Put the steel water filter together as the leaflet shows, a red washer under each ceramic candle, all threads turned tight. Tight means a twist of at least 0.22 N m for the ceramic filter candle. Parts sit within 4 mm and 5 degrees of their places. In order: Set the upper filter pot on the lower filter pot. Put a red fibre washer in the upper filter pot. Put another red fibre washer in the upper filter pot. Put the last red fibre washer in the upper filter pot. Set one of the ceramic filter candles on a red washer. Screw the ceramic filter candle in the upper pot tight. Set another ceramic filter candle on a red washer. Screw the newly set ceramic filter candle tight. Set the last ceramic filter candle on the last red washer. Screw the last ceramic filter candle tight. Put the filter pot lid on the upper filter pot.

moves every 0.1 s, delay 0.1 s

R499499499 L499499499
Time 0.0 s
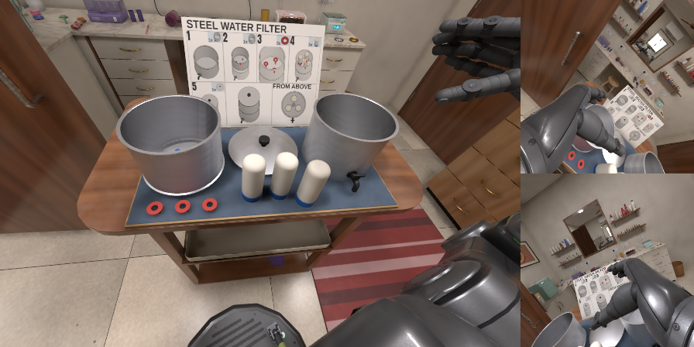C550 R565521315413530539529468590096t515488623i521606624m504606625r487607622l472604602e622590281 L448511299567529568574480436096t515512623i521394624m504394625r487393622l472396602e384549230 E473542

R499497499 L499497499
R500493498e498494503 L500492498e502496501
R500486497501500500500e497489503 L501486497501500500500e504491500
R500480497e496484501 L501480497e505486498
R500477498e498479500 L500477497e506482496
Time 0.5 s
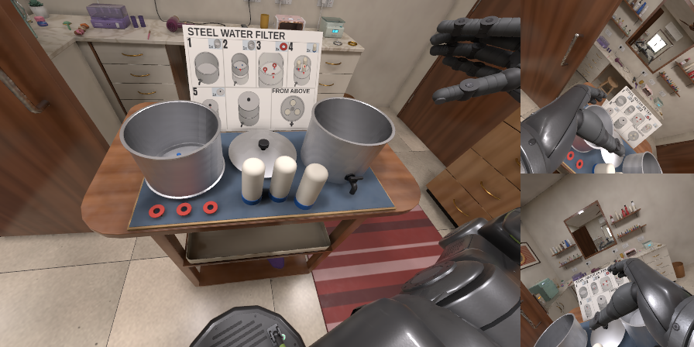C549 R564521316413529539529467590096t515488623i521606624m504606625r487607622l472604602e621592284 L447511300567528569574480436096t515512623i521394624m504394625r487393622l472396602e384551232 E473542

R500472498e500473501 L499472498e507478498
R500470499e502470501 L499470499e507476499
R499472500e501473499 L499473500e506478498
R499476500e499477497 L499476500e505479496
R499477500e498480496 L499478500e504480495
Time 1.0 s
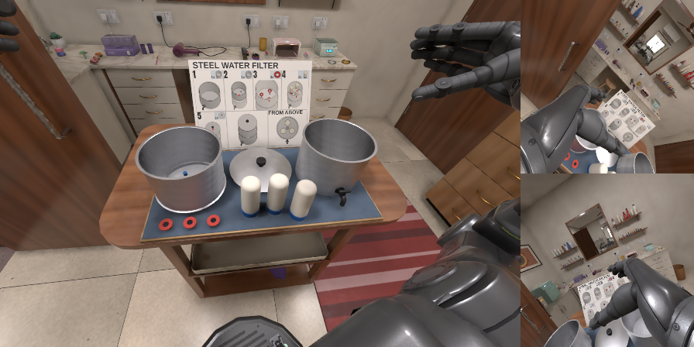C546 R561522323412529538529467590096t515488623i521606624m504606625r487607622l472604602e617593291 L444512306567528569574481436096t515512623i521394624m504394625r487393622l472396602e383554237 E473542

R498475499e500477497 L499476500e504479496
R498475500e500476498 L499476500e504478497
R499477500e499478498 L498477500e504480497
R499478500e499480498 L498479500e504481497
R499477500e500478498 L498477501e504480498
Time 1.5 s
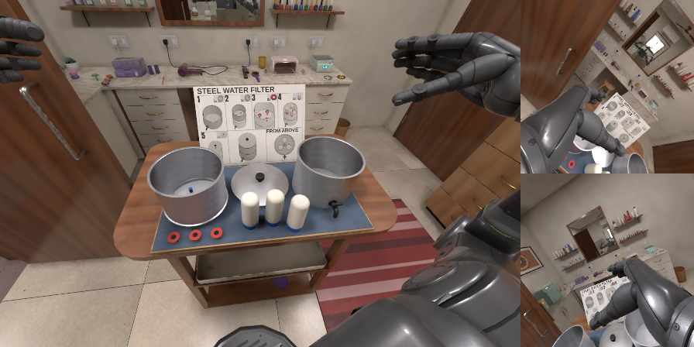C544 R558524328412529538529467590096t515488623i521606624m504606625r487607622l472604602e614595296 L441514311567528569574480436096t515512623i521394624m504394625r487393622l472396602e383558240 E473542

R498478501e500479498 L498479500e503481498
R499479501e499479498 L498479500e503481499
R499478500e499479499 L499479500e503481499
R499479500e499479499 L499479501e504481500
R498480500e499480499 L499481501e503483500
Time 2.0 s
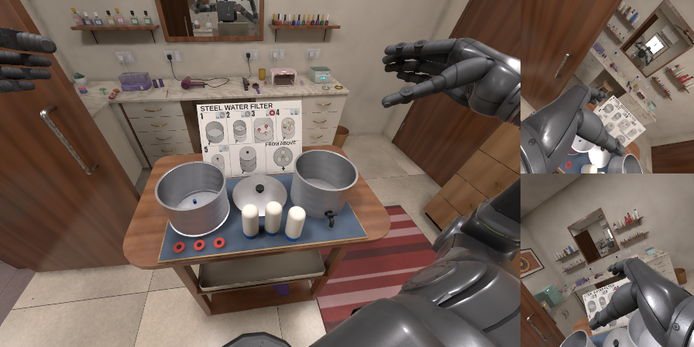C542 R556525332412529538529467590096t515488623i521606624m504606625r487607622l472604602e612596298 L439515315567528569574481436096t515512623i521394624m504394625r487393622l472396602e383560243 E473542

R498481501e499481499 L498481500e503483501
R498480500e499481499 L498481500e503483501
R499480500e499480500 L498481500e503483502
R499481500e499482500 L498483501499500500500e503485502
R499485500499500500500e496486499 L498486500e503488502
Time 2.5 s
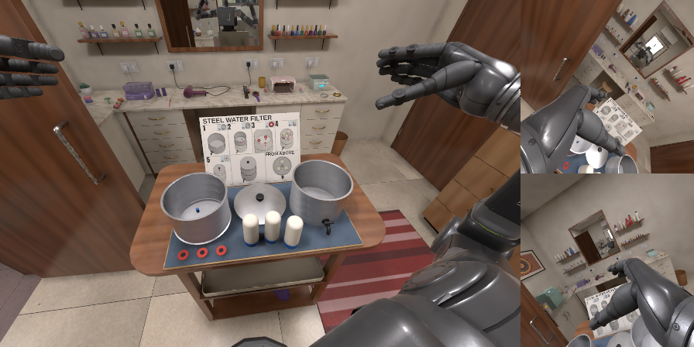C541 R555526334412529538529467590096t515488623i521606624m504606625r487607622l472604602e611596299 L438516317567528569574481436096t515512623i521394624m504394625r487393622l472396602e383561245 E473542

R498491500e494492499 L499491500e503494502
hold
hold
hold
hold
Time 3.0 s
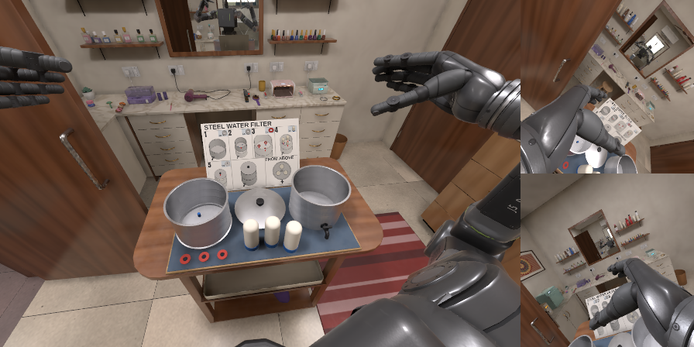C541 R554528334412530538529468590096t515488623i521606624m504606625r487607622l472604602e609599300 L437518318567529569574480436096t515512623i521394624m504394625r487393622l472396602e384564246 E473542

L499499499
hold
B500497498
B499490494
B498482489
R504500501 L504499501500500500500 B497474485
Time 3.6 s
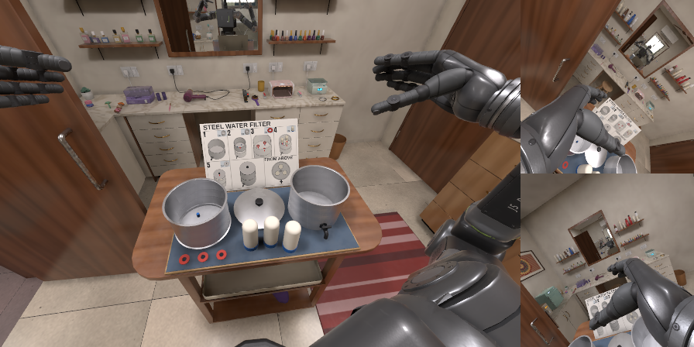C541 R554528334412530538529468590096t515488623i521606624m504606625r487607622l472604602e611598300 L437518318567529569574480436096t515512623i521394624m504394625r487393622l472396602e385564247 E473542

B496466480
B495459476
B495453472
B494448469
B493444467
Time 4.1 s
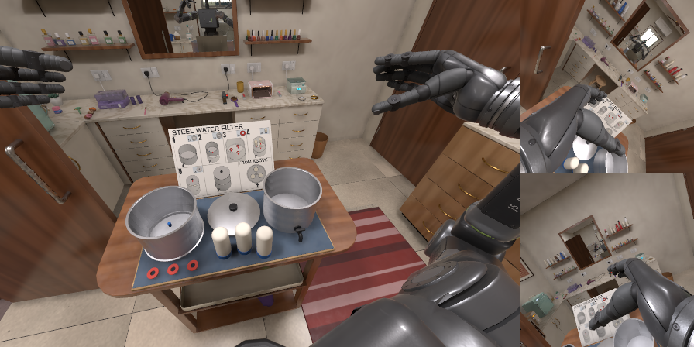C541 R555528334412530538529468590096t515488623i521606624m504606625r487607622l472604602e610598300 L437518318567528569574480436096t515512623i521394624m504394625r487393622l472396602e385564246 E473542

B492440465
B492438463
L502498499 B492437462
B492436462
B492437463
